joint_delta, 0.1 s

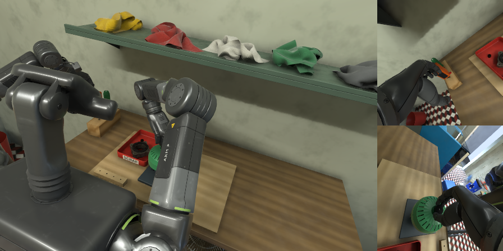R joints 138 -7 -131 73 140 -105 171, 455 -38 180, 1 0 -100, -45 -89 0, 20, tips 16 29 124, 23 63 124, 6 64 125, -10 43 56, -22 42 51. L joints 106 71 -66 103 80 -89 31, 501 377 254, 0 0 -100, -100 0 0, 69, tips 15 -5 124, 21 -89 125, 5 -89 125, -12 -89 122, -27 -91 109. Torso joints 199. Base. Camera -126 -300 711, 79 24 -56, 36 -93 11

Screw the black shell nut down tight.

R482561616613305508370502t500499500i500502500m500501500r500500500l501499500 L500500500501500500501501t500500500i500500500r500499500l500500500 B500500500
